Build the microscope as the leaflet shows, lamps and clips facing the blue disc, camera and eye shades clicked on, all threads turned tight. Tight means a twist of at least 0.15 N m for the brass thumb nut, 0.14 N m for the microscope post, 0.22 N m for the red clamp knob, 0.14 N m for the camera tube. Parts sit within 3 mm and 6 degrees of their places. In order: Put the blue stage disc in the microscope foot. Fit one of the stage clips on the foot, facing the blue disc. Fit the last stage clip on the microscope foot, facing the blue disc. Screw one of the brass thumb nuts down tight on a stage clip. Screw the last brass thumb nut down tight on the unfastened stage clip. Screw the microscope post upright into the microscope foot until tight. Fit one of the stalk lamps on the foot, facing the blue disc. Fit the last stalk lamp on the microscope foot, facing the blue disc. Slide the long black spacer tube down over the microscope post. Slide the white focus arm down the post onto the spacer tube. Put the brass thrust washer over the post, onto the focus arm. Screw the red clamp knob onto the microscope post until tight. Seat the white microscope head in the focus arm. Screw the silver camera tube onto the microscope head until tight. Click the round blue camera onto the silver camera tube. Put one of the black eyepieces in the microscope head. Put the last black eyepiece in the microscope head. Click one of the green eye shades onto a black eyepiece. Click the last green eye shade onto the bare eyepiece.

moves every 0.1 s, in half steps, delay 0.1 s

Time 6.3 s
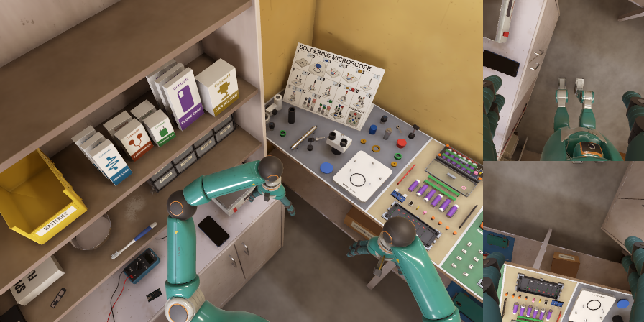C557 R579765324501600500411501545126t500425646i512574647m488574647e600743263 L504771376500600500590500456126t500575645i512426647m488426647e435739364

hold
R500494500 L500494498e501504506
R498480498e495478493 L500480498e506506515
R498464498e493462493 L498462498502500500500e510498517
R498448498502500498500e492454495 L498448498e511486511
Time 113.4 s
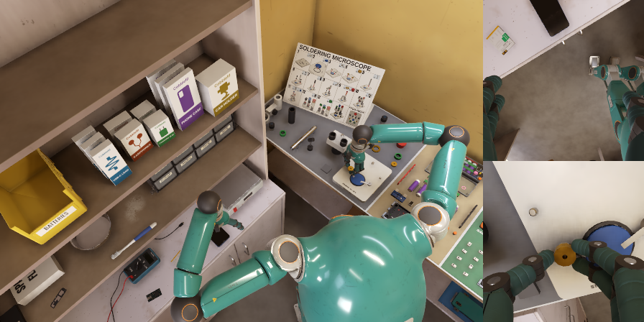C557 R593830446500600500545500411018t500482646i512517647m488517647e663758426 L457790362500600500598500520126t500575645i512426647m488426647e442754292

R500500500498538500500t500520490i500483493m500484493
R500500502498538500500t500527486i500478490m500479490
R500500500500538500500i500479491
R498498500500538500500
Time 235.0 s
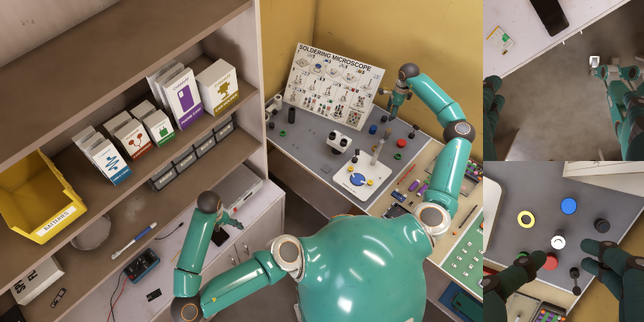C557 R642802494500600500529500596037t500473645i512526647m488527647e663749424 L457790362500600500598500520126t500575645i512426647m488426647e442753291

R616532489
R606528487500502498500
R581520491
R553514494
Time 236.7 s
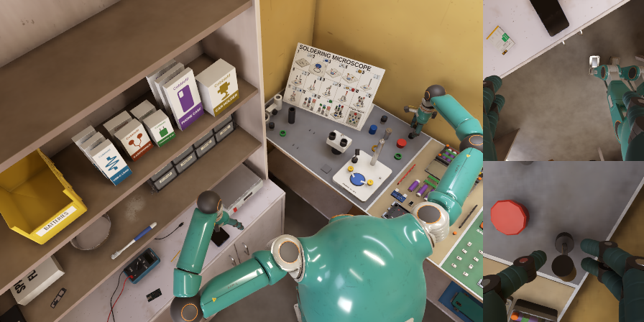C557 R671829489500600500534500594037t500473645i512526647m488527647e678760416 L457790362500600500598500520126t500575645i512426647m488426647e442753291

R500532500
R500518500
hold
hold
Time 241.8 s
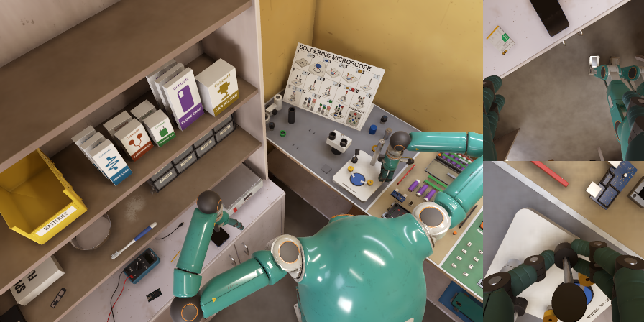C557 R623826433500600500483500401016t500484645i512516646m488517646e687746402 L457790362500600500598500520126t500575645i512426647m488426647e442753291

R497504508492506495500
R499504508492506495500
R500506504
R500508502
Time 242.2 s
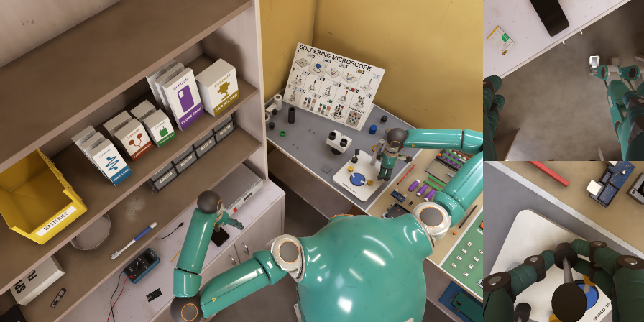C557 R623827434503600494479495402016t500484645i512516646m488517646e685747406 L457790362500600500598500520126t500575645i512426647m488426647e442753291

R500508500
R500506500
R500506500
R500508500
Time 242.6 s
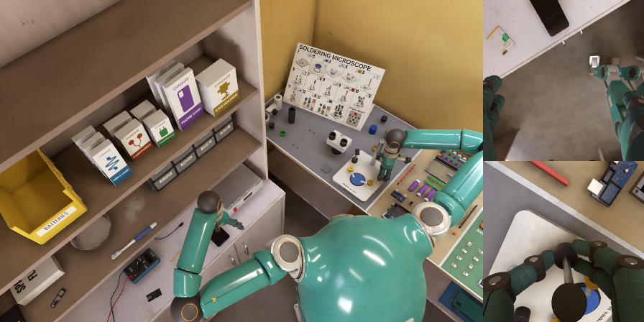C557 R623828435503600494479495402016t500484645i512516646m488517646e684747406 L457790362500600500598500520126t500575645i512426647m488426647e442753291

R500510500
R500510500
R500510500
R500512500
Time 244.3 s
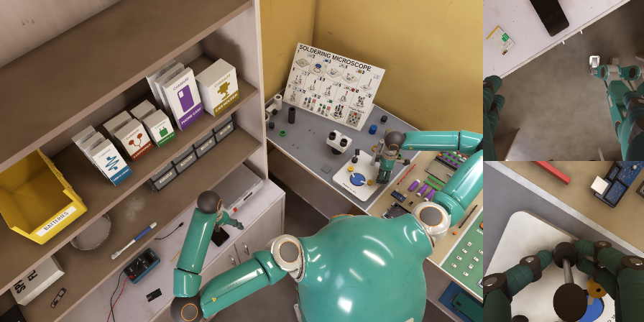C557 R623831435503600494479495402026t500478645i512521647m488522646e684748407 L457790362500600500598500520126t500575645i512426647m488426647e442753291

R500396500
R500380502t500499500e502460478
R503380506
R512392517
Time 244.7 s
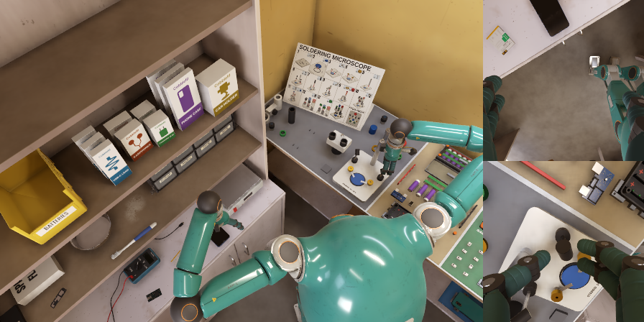C557 R623810435503600495479495402029t500477645i512523647m488523647e686742402 L457790362500600500598500520126t500575645i512426647m488426647e442753291

R525414529
R539446545
R552476560
R556506573
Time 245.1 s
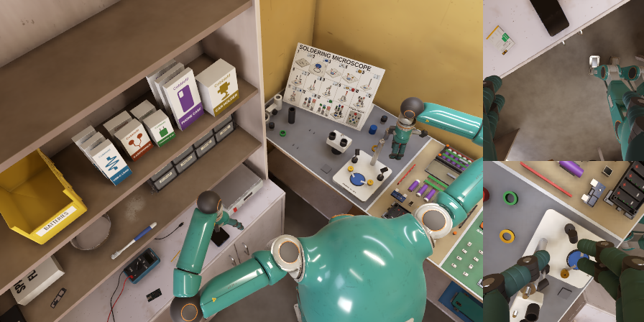C557 R628791440502600494479495402029t500476645i512523647m488523647e686738400 L457790362500600500598500520126t500575645i512426647m488426647e442752291

R554526580
R533538584
R507540585e465510544
R474544588e445506558
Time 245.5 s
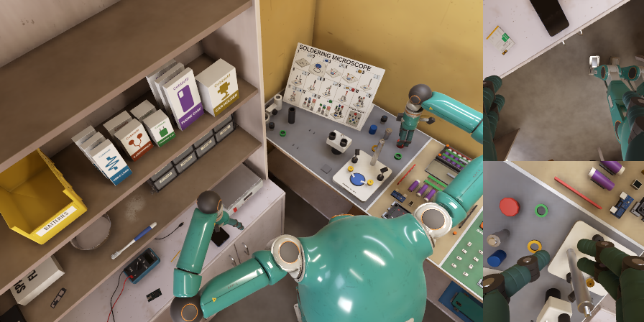C557 R638795457502600494479494403029t500476645i512523647m488523647e684741404 L457790362500600500598500520126t500575645i512426647m488426647e442752291

R448544587
R431542581
R424538570
R436528553
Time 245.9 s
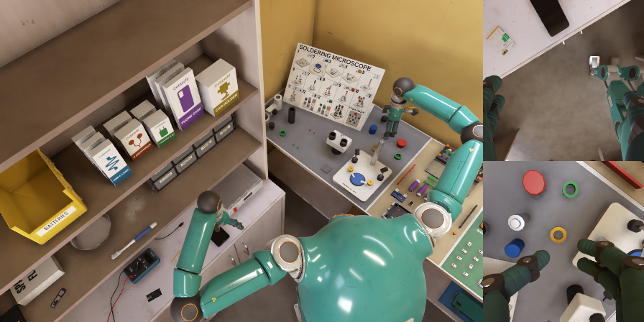C557 R630804475503600493479494403029t500476645i512523647m488523647e670744418 L457790362500600500598500520126t500575645i512426647m488426647e442753291

R458518534
R480510516
hold
hold
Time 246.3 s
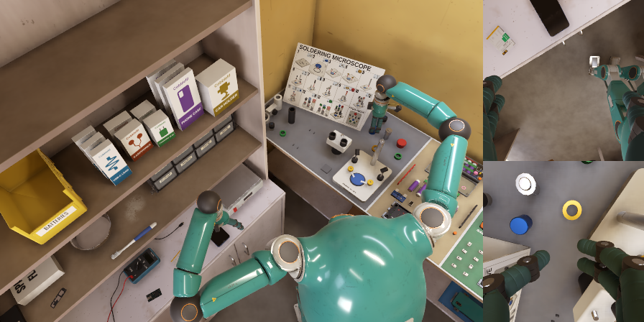C557 R620808484503600494479495402029t500476645i512523647m488523647e659747425 L457790362500600500598500520126t500575645i512426647m488426647e442753291

R500498500
B500500501
B503501509
B509502523
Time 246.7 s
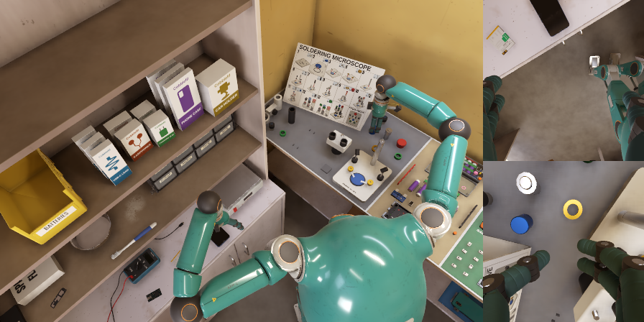C557 R620808484503600494479495402029t500476645i512523647m488523647e659747426 L457790362500600500598500520126t500575645i512426647m488426647e442753291

R498502502 B516503540
B522505554
B525506563
B527507568
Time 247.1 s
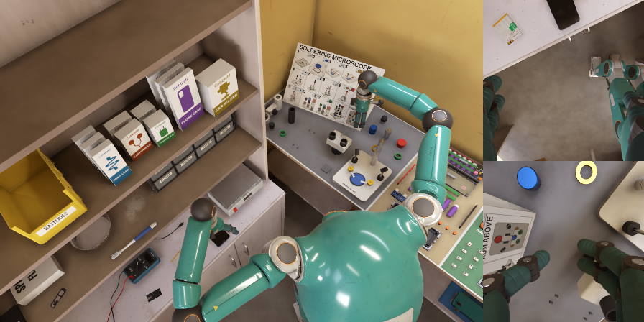C557 R600808494503600495489495401029t500476645i512523647m488523647e645747440 L452790355500600500595500530126t500575645i512426647m488426647e444753283

B527507569
B525506564
B521505554
B516504543
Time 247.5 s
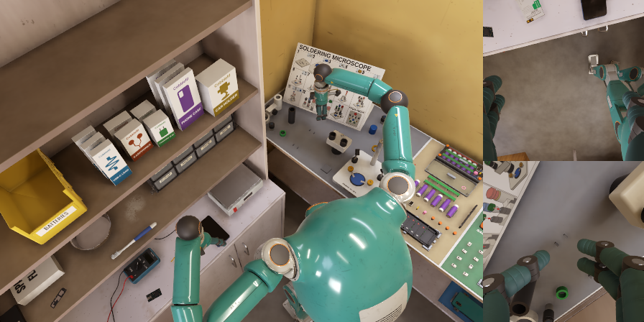C557 R559808507505600495510495401029t500476645i512523647m488523647e615747463 L443790341500600500587500549126t500575645i512426647m488426647e450753269

B510503528
B504501512
hold
hold
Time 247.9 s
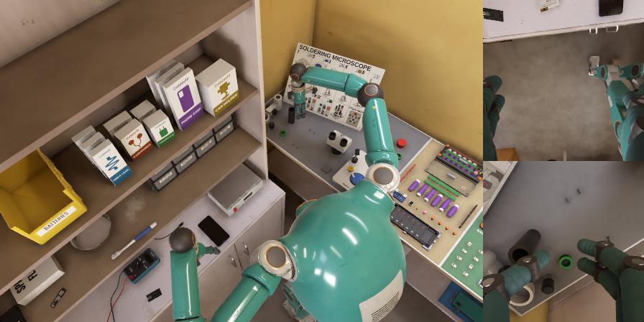C557 R540808510505600496519495402029t500476645i512523647m488523647e600747471 L440790333500600500582500557126t500575645i512426647m488426647e454753262

hold
hold
hold
hold
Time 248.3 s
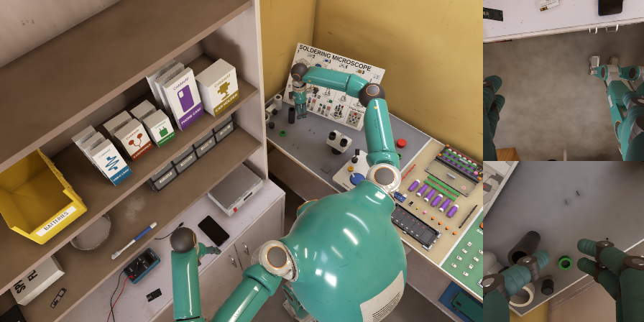C557 R542808510505600496519495402029t500476645i512523647m488523647e600747471 L440790334500600500582500557126t500575645i512426647m488426647e453753263

hold
R500504500 L500502500
R500506500e496496498 Le500488498
Re493488493 L500504500e501474494
R500500500e489480489 Le501462492
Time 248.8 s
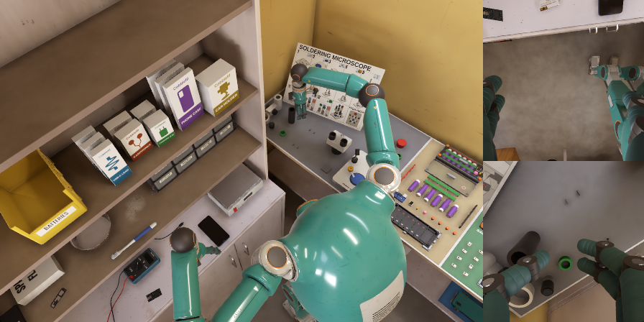C557 R542809510505600496519495402029t500476645i512523647m488523647e600747471 L440790334500600500582500557126t500575645i512426647m488426647e453752262

Re485482486 Le501458494
Re484482484 L500502500e499456494
R500502500e484486482 L500500500e499460494
R500500500e488490485 L500498500e498468496
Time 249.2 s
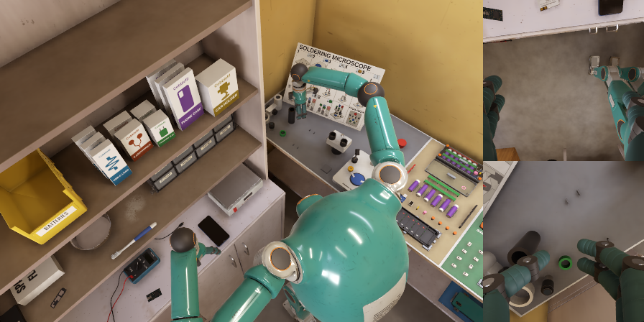C557 R541808510505600496519495402029t500476645i512523647m488523647e598743468 L440791334500600500582500557126t500575645i512426647m488426647e453743261

R500500498e491494489 L500498498e498480498
L500500500
R500498500
hold
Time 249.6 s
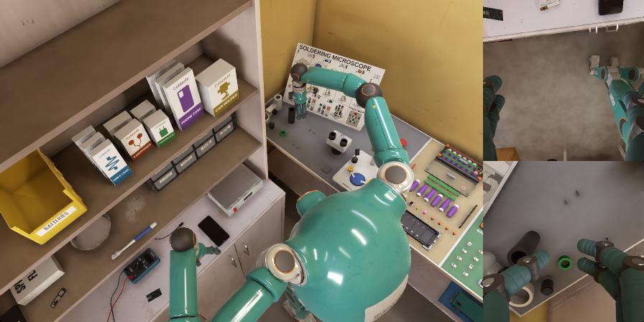C557 R541808510505600496519495402029t500476645i512523647m488523647e596741466 L440790334500600500582500557126t500575645i512426647m488426647e453738260

hold
hold
R500486502t500495500i500505500m500505500
R498474504t500494500
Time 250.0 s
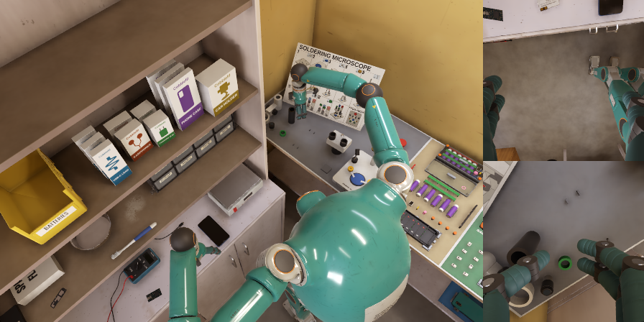C557 R542808510505600496519495402029t500476645i512523647m488523647e596741466 L440790334500600500582500557126t500575645i512426647m488426647e453738260

R495476513499500506500m500505500
R489488523498498514500t500498500
R488500535497498526500m500501500
R487508541496496538500
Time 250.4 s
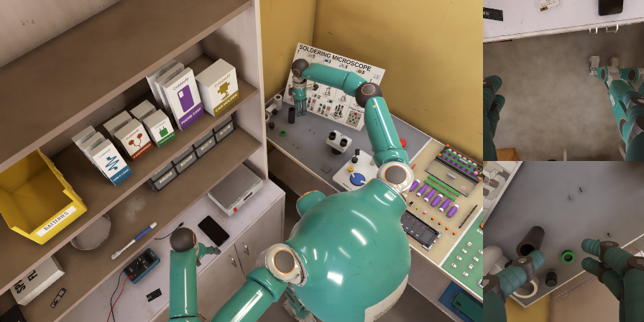C557 R540804512500600495520495402040t500471645i512528647m488528647e595741466 L440790334500600500582500557126t500575645i512426647m488426647e453738260

R489516545495496546500
R489518543497496546500
R490516537498498538500
R491512529497498526500
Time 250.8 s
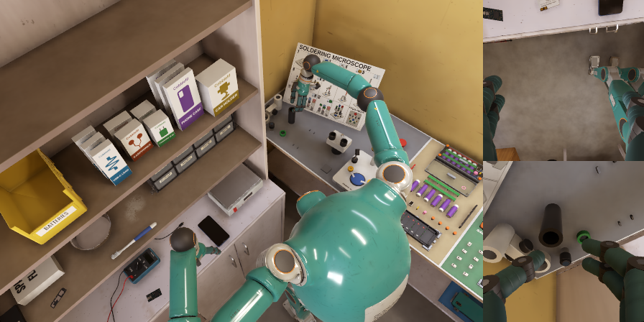C557 R537807521470595491524498403040t500471645i512528647m488528647e599749467 L440790334500600500582500557126t500575645i512426647m488426647e453739260

R494508515499498512500
hold
hold
hold
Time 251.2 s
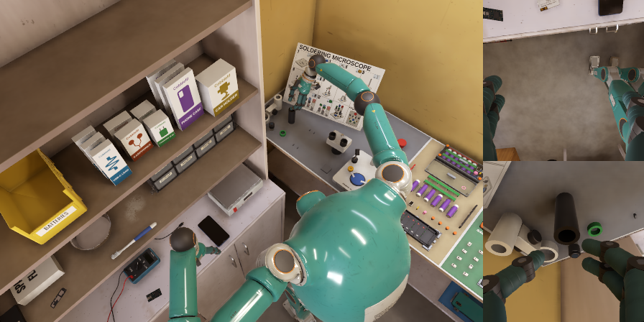C557 R535809525459591490525500403040t500471645i512528647m488528647e597753467 L440790334500600500582500557126t500575645i512426647m488426647e453739260

R500512498
R498528496
R498540496
R500544496500500502500
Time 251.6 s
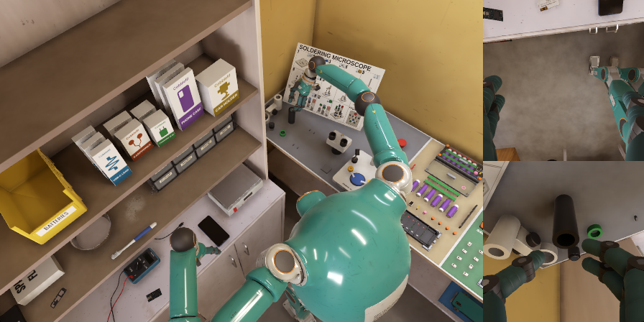C557 R535812525459591490525500403040t500471645i512528647m488528647e597754467 L440790334500600500582500557126t500575645i512426647m488426647e453738260

R500540498
R500528500
R500514500
R500504500
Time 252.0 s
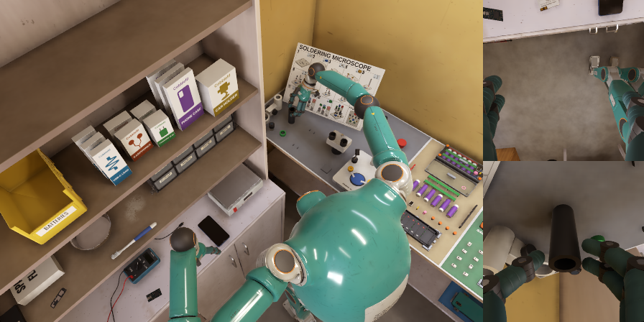C557 R535820524459590489525500403040t500471645i512528647m488528647e597759467 L440790334500600500582500557126t500575645i512426647m488426647e453739260

hold
hold
R500498500t500504500i500496500m500496500
Rt500505500i500495500m500495500
R500498500i500495500m500495500
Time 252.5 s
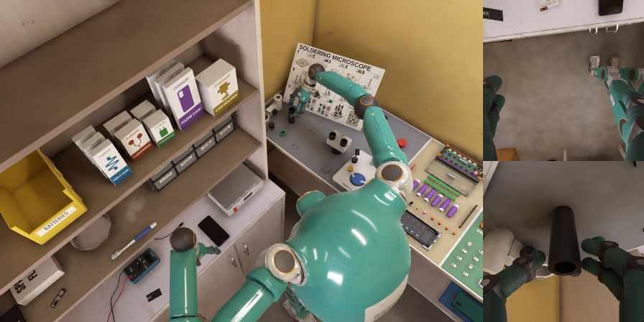C557 R535820524459590489525500403037t500473645i512526647m488526647e597759467 L440790334500600500582500557126t500575645i512426647m488426647e453739260

R500498500t500505500i500495500m500495500
Rt500505500i500495500m500495500
R500496500t500499500i500499500m500495500
R502480498t500501500i500498500m500499500
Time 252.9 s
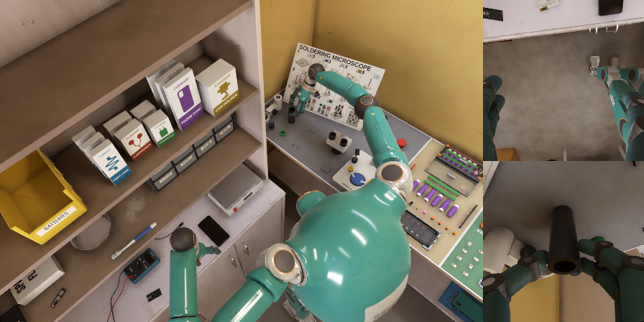C557 R535820524459590490525500403028t500477646i512523647m488521647e598759467 L440790334500600500582500557126t500575645i512426647m488426647e453739260

R507458493t500509497i500493498m500495498
R521432478t500519493i500487495m500490496
R534414464t500521492i500484494m500486495
R545402453t500521491i500482493m500485494
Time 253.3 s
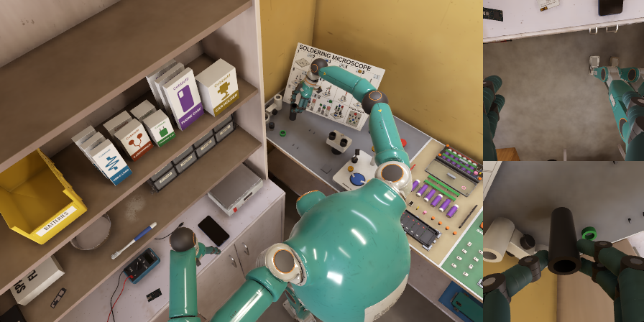C557 R538809521459591490525501403025t500478645i512522647m488520646e604753467 L440790334500600500582500557126t500575645i512426647m488426647e453739260

R550400447
R550406447t500520492
R545418453m500485495
R536436464e545462479
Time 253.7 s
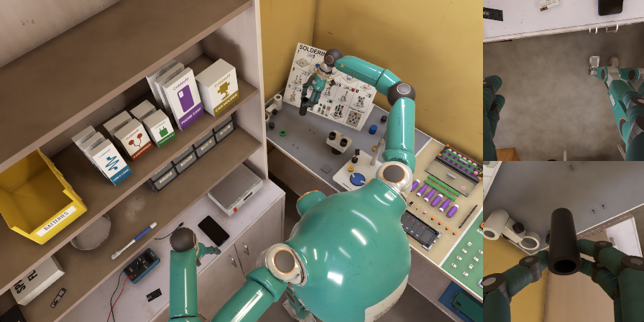C557 R549789510459591490525501403025t500479645i512521647m488519646e623741463 L440790334500600500582500557126t500575645i512426647m488426647e453738260

R523458476
R509478487
R502494496
hold
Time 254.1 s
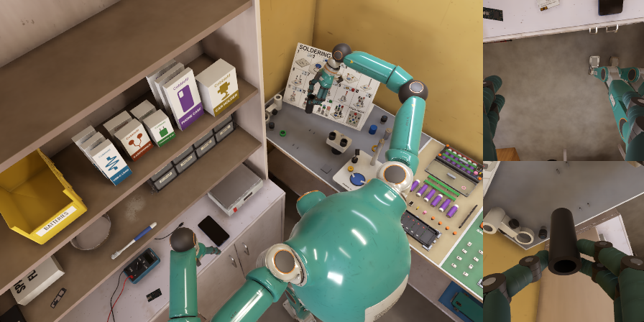C557 R553781505459590490525500403025t500479645i512521647m488519646e630735460 L440790334500600500582500557126t500575645i512426647m488426647e453738260

hold
B499500499
B492500490
B481501473
B469502456
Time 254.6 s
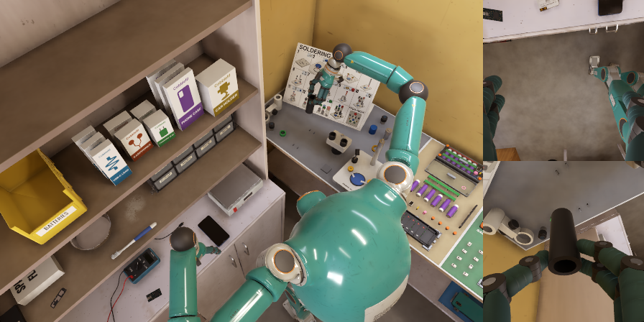C557 R555782505459591490524500403025t500479645i512521647m488519646e632735458 L440790334500600500583500556126t500575645i512426647m488426647e453738260

B460502444
B455503439
B458503442
B466502453
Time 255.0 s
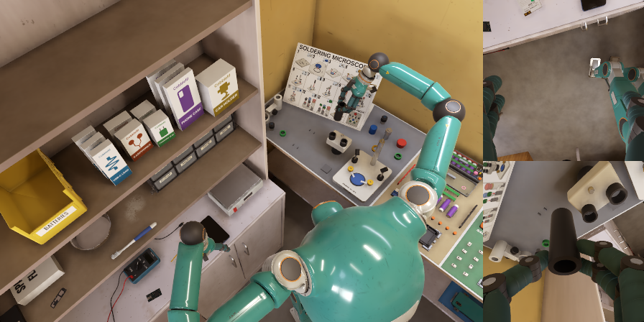C557 R588781489457590497509500400025t500479645i512521647m488519646e656735431 L448790338500600500591500542126t500575645i512426647m488426647e448738264

B478501469
B491500487
hold
hold
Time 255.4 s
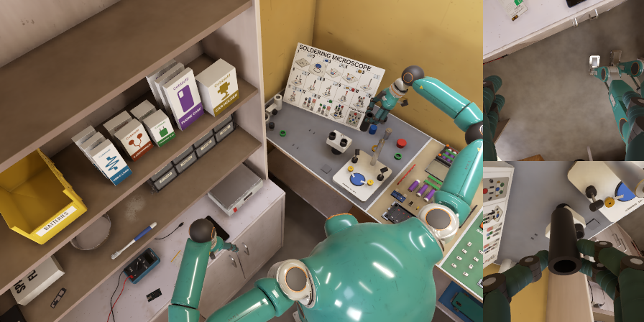C557 R608781475457590501498501400025t500479645i512521647m488519646e670735411 L453790340500600500594500533126t500575645i512426647m488426647e446738266

hold
hold
hold
hold
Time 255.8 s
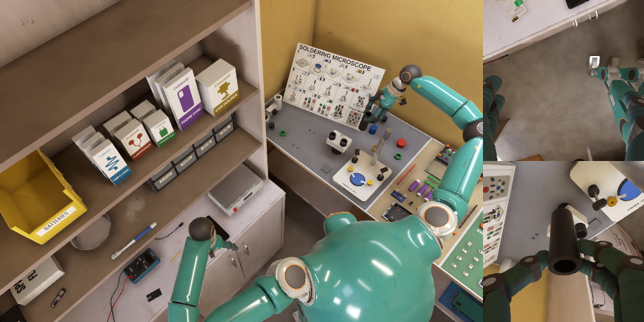C557 R606781477457590501499500400025t500479645i512521647m488519646e669735413 L453790341500600500594500533126t500575645i512426647m488426647e446738266

hold
hold
hold
R502482496
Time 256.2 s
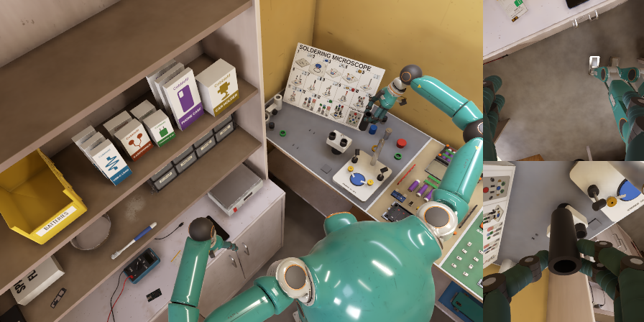C557 R607781477457590501499500400025t500479645i512521647m488519646e669735412 L453790341500600500594500533126t500575645i512426647m488426647e446738266

R505466492500496500500
R513452477500478500500
R522450462500460500500
R530450451500444500500
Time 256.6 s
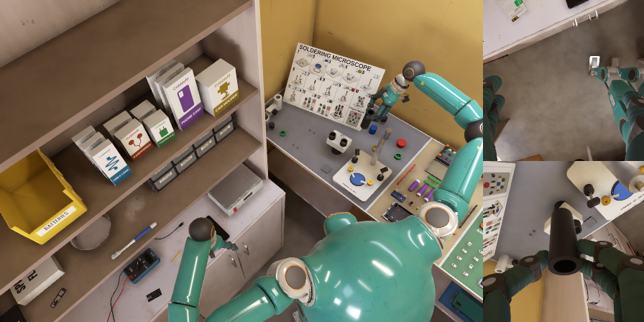C557 R608775474457590498506500400025t500479645i512521647m488519646e669733412 L453790340500600500594500533126t500575645i512426647m488426647e446738266

R532456445500434500500
R532460443500432500500
R532466443500436500500
R528478451500452500500
